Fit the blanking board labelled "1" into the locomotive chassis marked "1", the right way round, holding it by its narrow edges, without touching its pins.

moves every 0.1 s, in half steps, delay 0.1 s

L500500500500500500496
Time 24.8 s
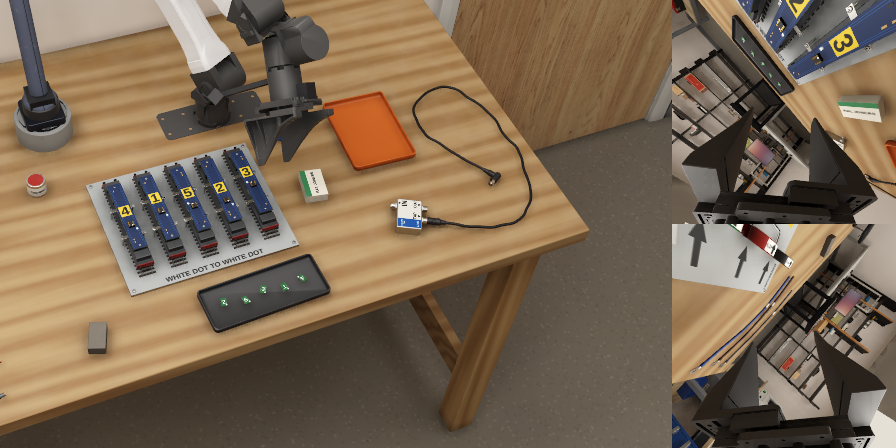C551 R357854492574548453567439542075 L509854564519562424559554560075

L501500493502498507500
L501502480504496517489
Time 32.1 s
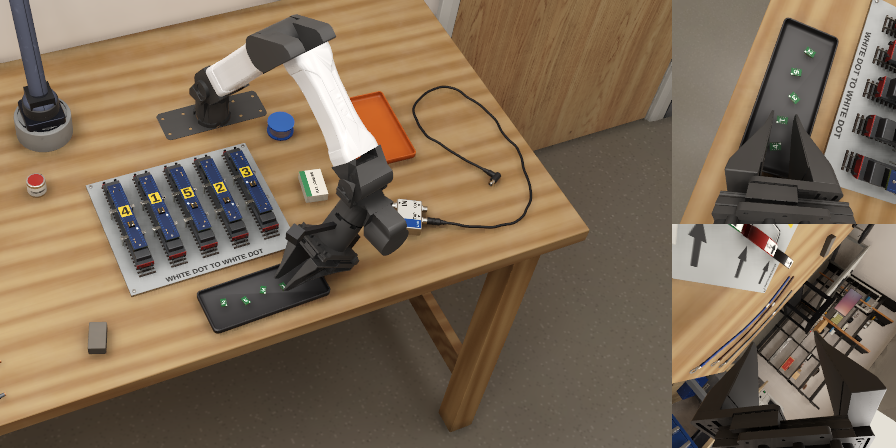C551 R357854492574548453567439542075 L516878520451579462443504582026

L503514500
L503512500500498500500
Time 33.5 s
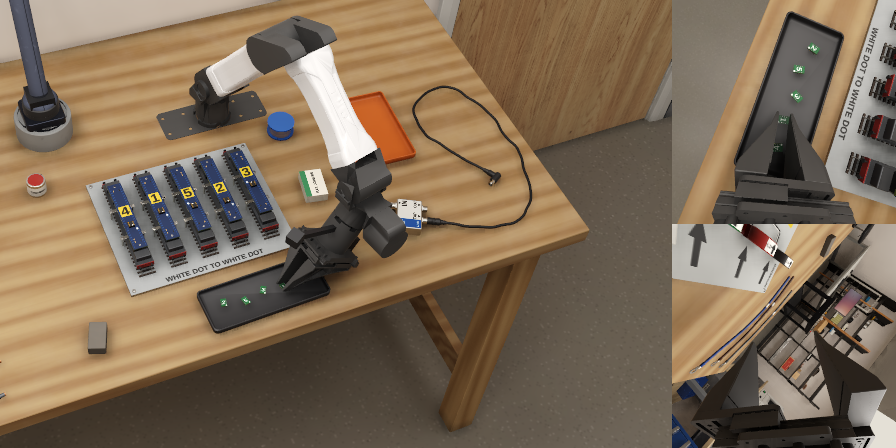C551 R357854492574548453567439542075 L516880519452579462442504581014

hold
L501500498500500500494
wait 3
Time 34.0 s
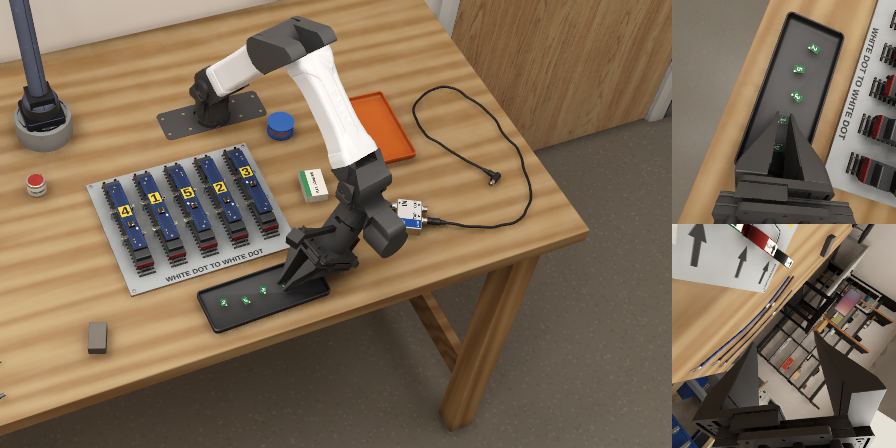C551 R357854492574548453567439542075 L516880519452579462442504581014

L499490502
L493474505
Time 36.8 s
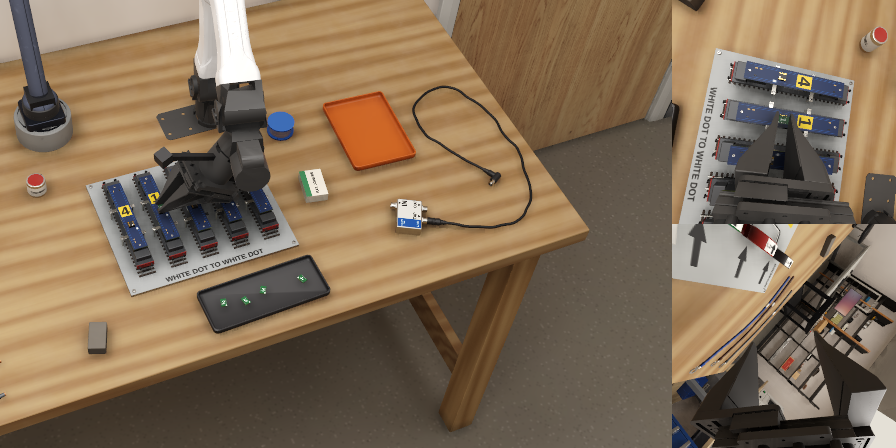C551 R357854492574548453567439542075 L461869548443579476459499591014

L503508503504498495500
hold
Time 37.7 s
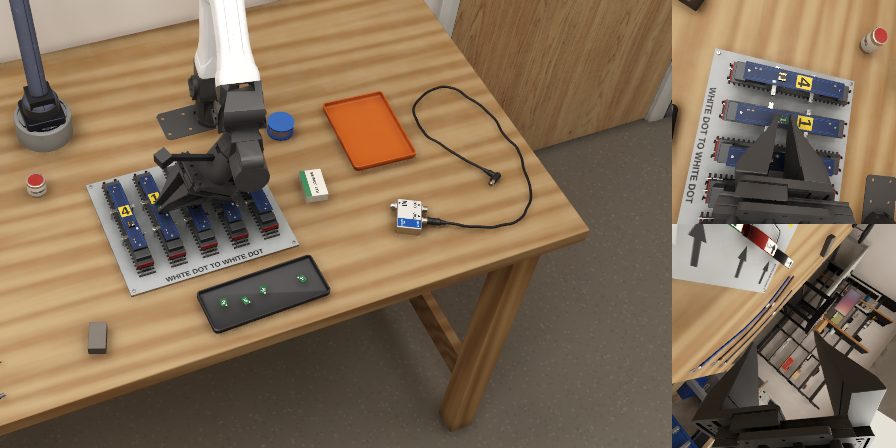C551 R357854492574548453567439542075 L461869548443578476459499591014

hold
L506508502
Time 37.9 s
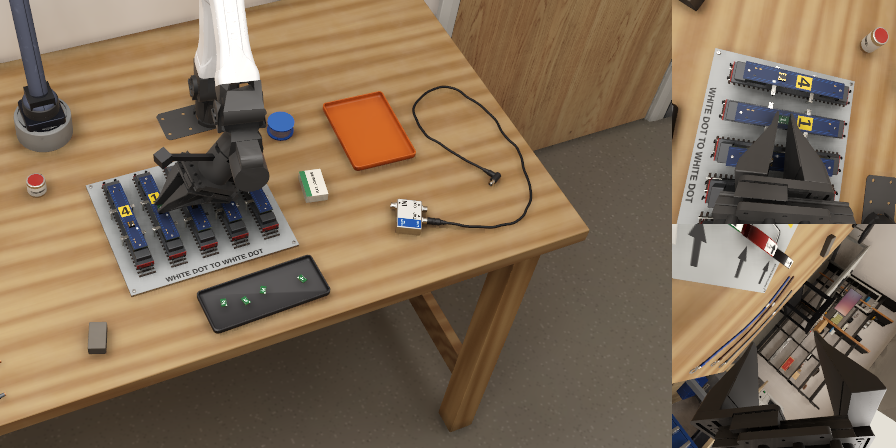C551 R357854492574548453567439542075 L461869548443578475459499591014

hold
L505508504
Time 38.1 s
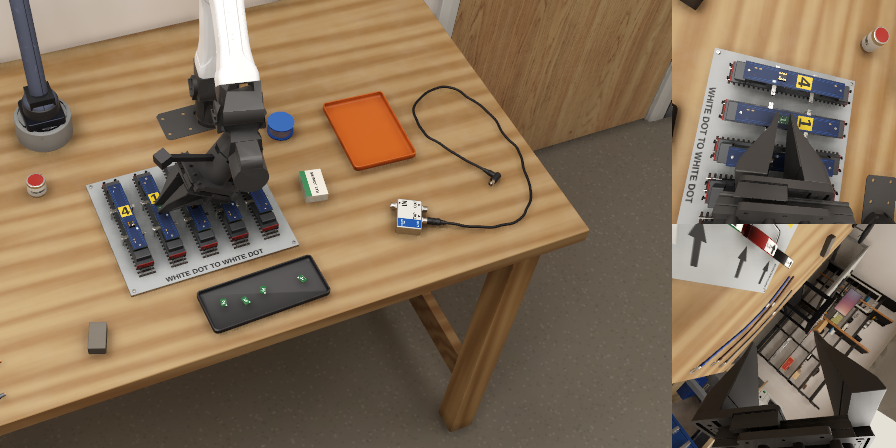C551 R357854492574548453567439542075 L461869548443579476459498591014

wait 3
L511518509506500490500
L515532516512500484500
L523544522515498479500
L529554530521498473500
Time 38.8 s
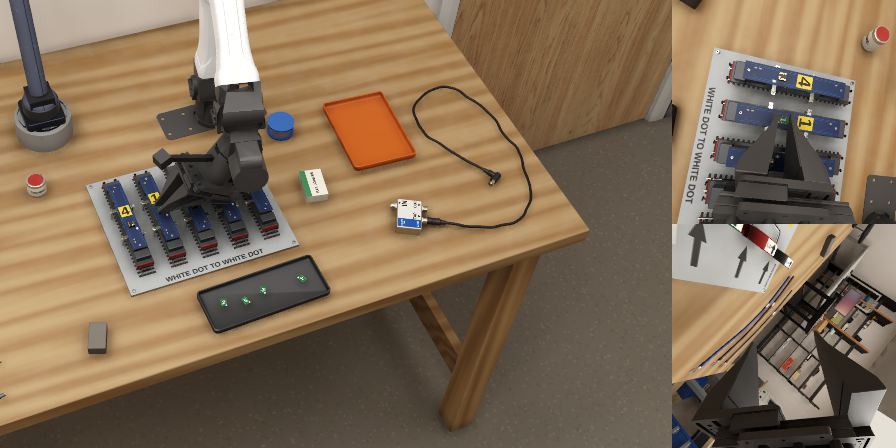C551 R357854492574548453567439542075 L461870548444579476459498591014

L536562538526498467500
L543570542530498462500
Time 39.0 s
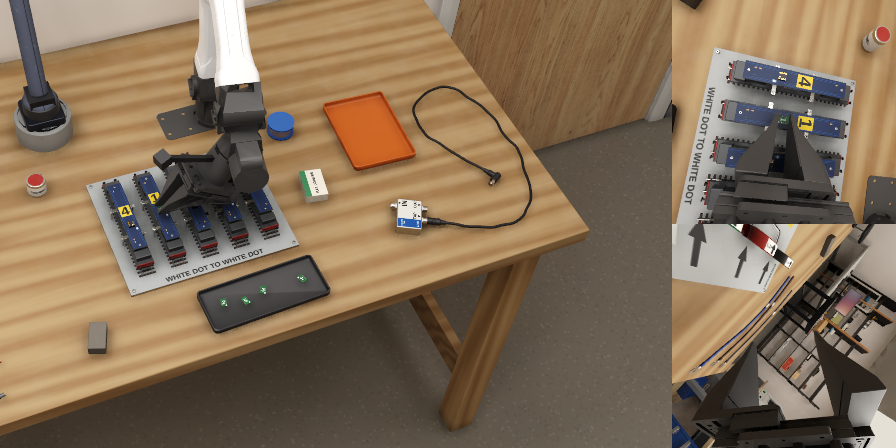C551 R357854492574548453567439542075 L462871548444579476459498591014

L544572543530498459500
L543570545530498459500
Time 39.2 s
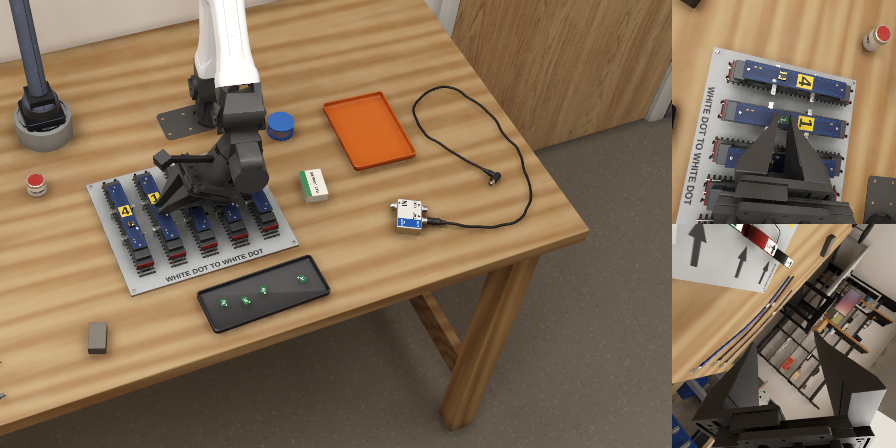C551 R357854492574548453567439542075 L462871549444580477459497591014

L544570543
hold
L546566542
hold
L544564541528498461500
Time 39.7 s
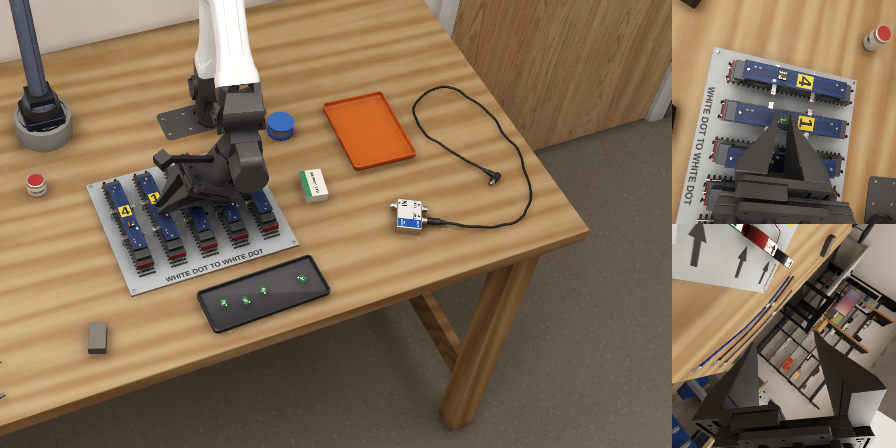C551 R357854492574548453567439542075 L462871549444580477459497591014

L535550530522498469500
L523534520515498479500
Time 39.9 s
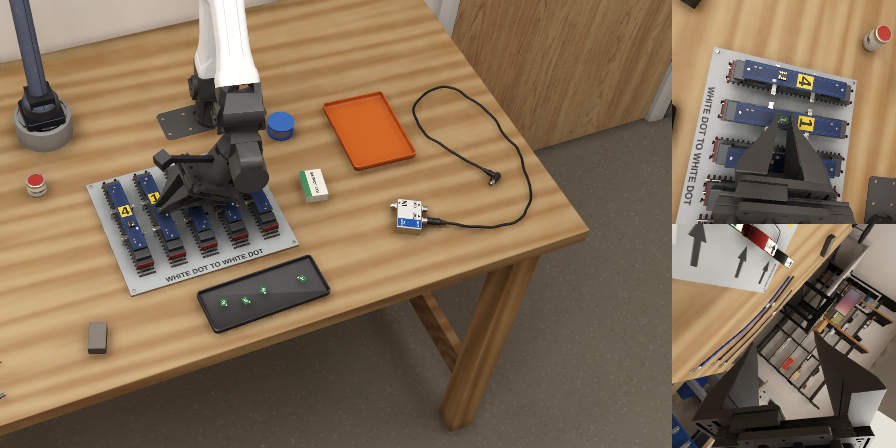C551 R357854492574548453567439542075 L462871549444579476459498591014

L512516510508500488500
L505502504504500495500
L503500503503500497500
L503504503504500495514
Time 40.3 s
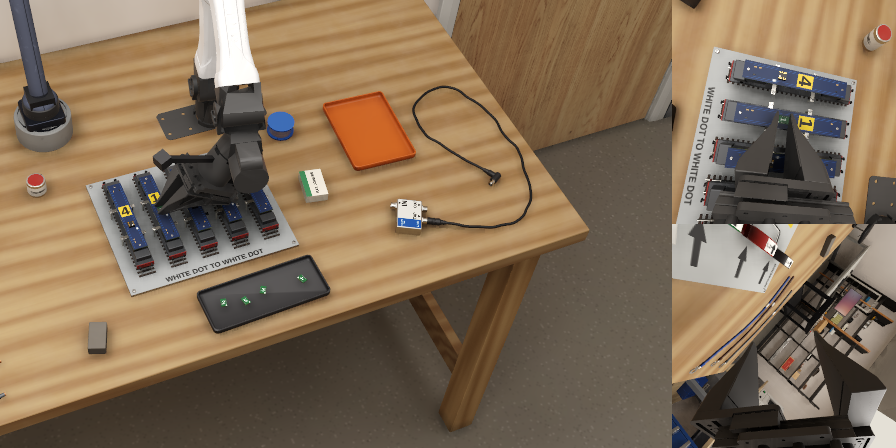C551 R357854492574548453567439542075 L461870548444579475459499591014

hold
L503504505
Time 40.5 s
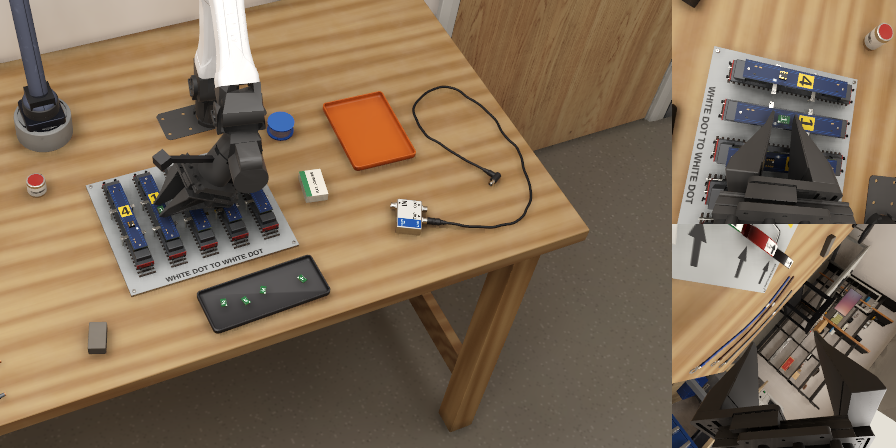C551 R357854492574548453567439542075 L462870548444579475459499591028

hold
L500500503
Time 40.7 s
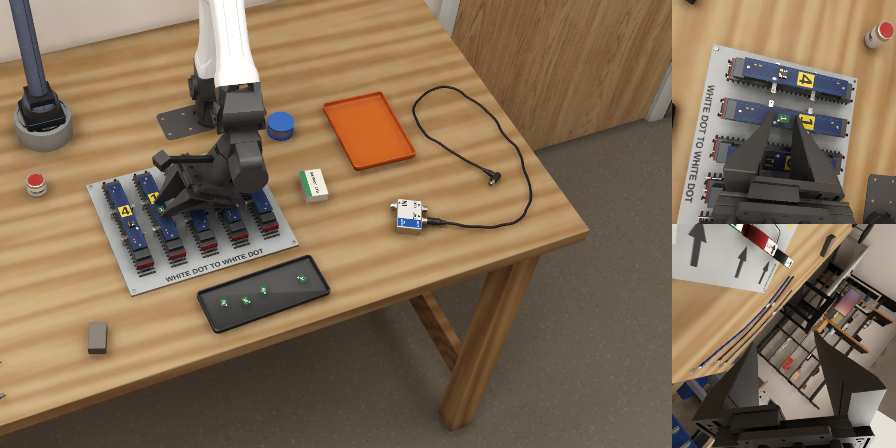C551 R357854492574548453567439542075 L462870548444580476459498591028

L498492499499500502500
L500482497497500503507
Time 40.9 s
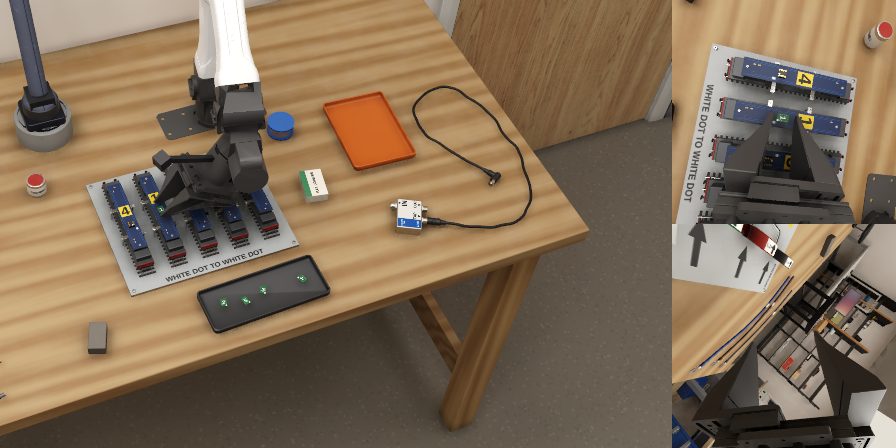C551 R357854492574548453567439542075 L462870548444580476459498591028

L500472500
L500462506499500502509
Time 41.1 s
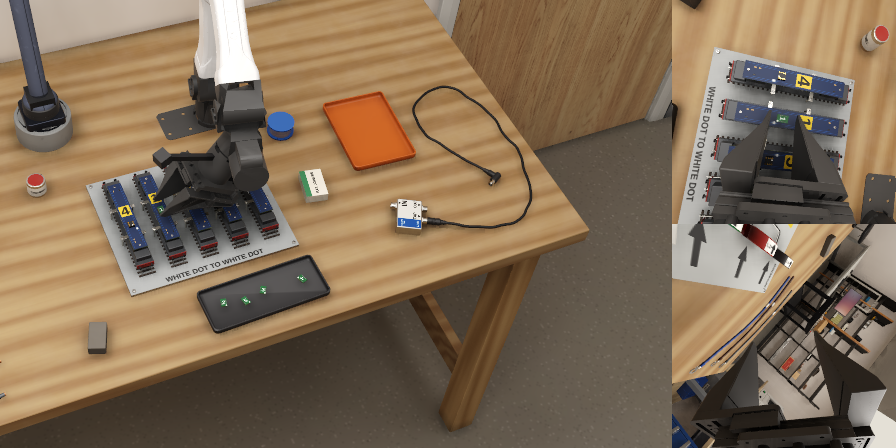C551 R357854492574548453567439542075 L461868548444579476459499591035

L502454513
L503446518500500500506
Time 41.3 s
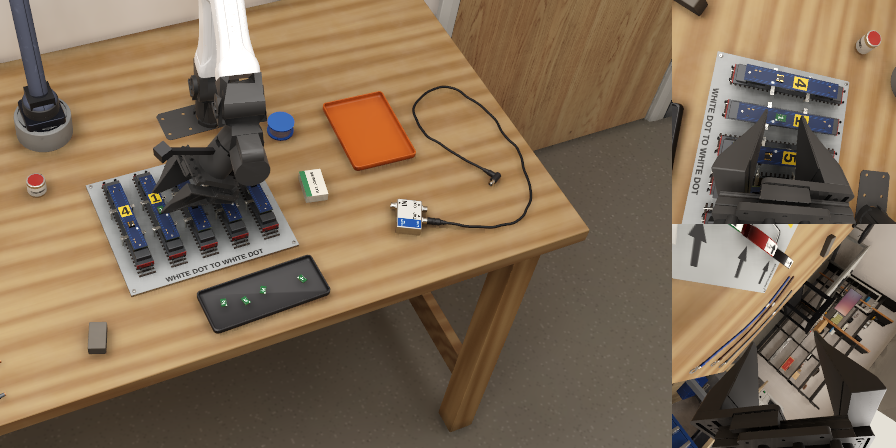C551 R357854492574548453567439542075 L462865549443579475459499591041

L503446524
L504448530
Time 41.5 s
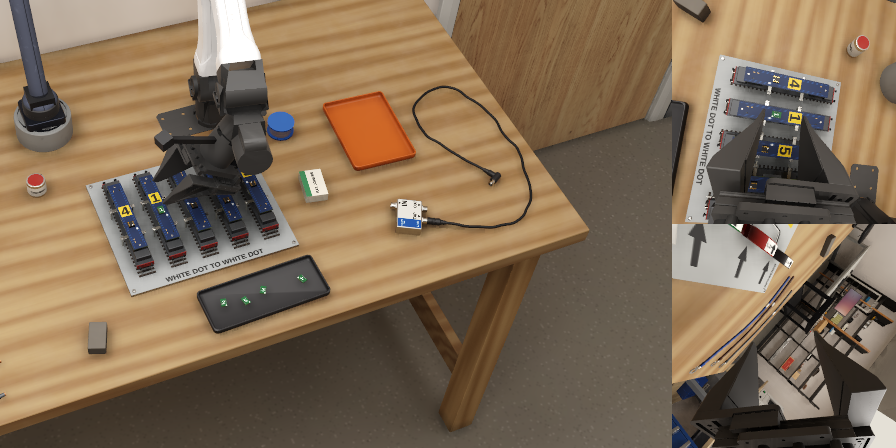C551 R357854492574548453567439542075 L462859551444579475459499591047

L505460528
L505470522
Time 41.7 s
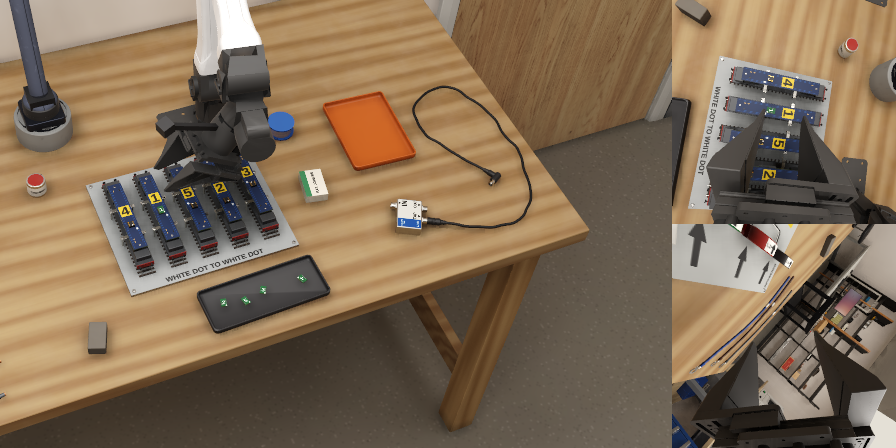C551 R357854492574548453567439542075 L462855553444579476459499591047

L502482513
L500490506499500502503
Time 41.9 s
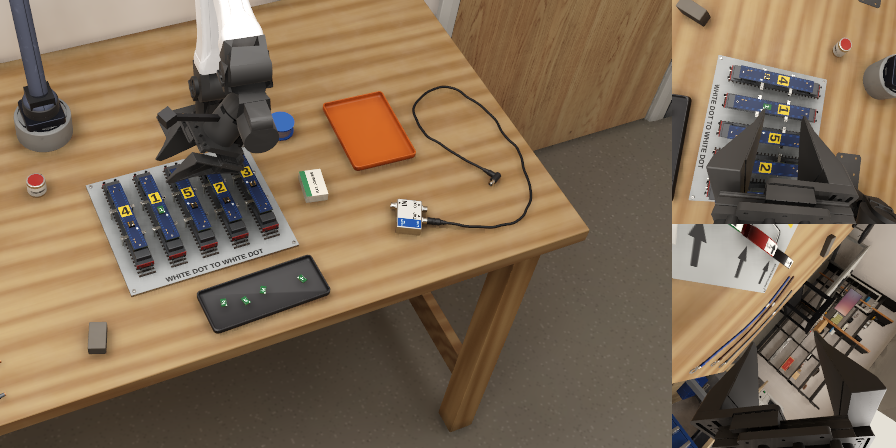C551 R357854492574548453567439542075 L463853555444579476459499591047

hold
hold
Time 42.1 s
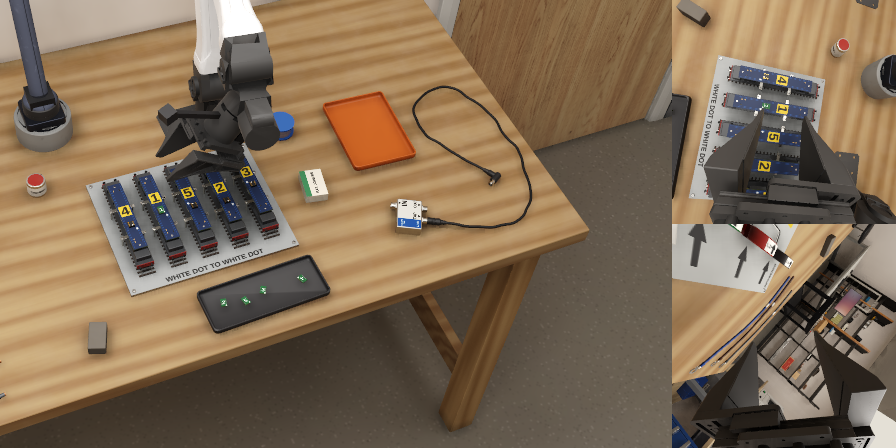C551 R357854492574548453567439542075 L463852556444579475459499591050

hold
hold
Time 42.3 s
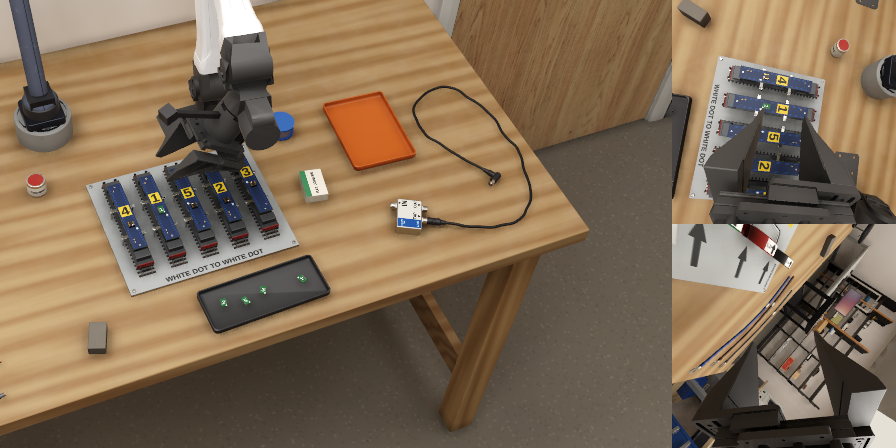C551 R357854492574548453567439542075 L463852556444579475459499591050

hold
hold
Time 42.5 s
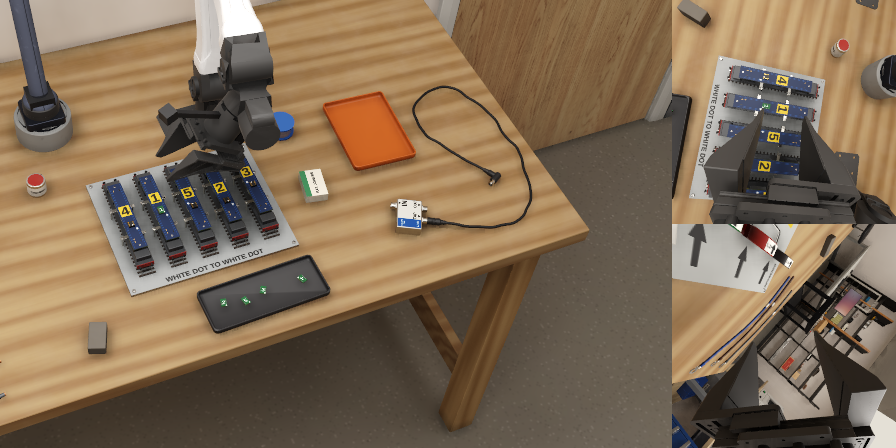C551 R357854492574548453567439542075 L463852556444579475459499591050

hold
hold
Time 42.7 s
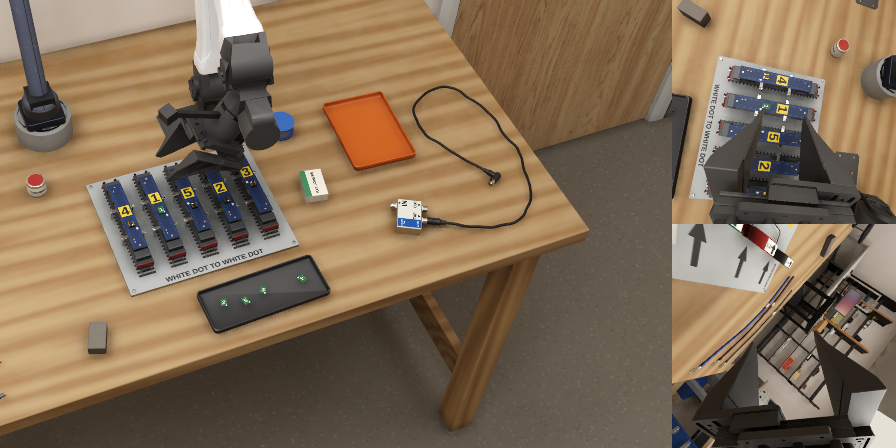C551 R357854492574548453567439542075 L463852556444579475459499591050

hold
hold
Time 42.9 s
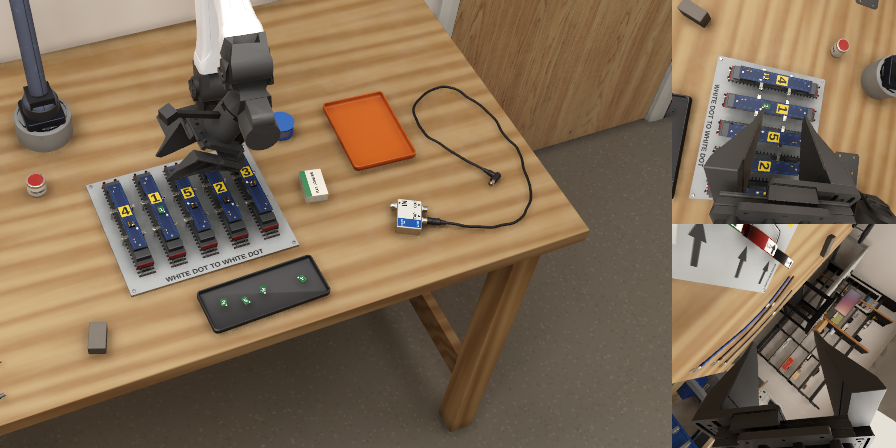C551 R357854492574548453567439542075 L463852556444579475459499591050

done
